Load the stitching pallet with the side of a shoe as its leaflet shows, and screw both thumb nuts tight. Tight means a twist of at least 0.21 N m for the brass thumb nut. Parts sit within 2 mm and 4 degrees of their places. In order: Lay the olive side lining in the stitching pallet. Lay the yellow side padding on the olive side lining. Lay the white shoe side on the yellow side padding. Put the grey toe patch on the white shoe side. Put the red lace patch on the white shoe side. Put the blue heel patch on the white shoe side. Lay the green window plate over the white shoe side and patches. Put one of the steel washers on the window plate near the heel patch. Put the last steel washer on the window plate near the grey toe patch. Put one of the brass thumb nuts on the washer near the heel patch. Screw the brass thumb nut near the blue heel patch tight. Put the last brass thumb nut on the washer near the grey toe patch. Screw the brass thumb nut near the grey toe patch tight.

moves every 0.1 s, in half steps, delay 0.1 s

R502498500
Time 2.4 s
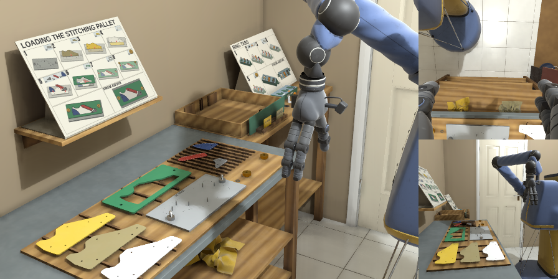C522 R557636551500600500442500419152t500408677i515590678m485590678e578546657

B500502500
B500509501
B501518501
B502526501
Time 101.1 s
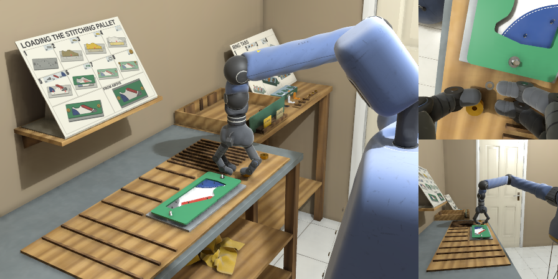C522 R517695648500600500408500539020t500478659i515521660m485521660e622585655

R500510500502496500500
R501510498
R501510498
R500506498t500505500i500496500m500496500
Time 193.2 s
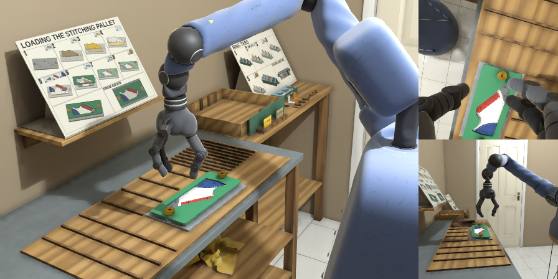C522 R475655579500600500407500538060t500458677i515540678m485540678e570546628

hold
hold
hold
hold
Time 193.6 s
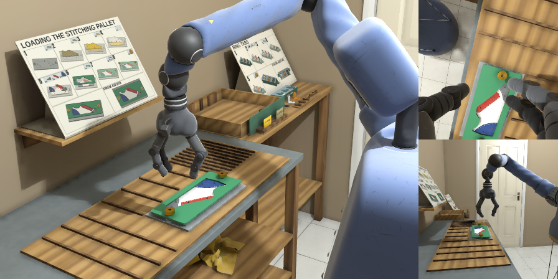C522 R475655579500600500407500538060t500458677i515540678m485540678e570546628

done
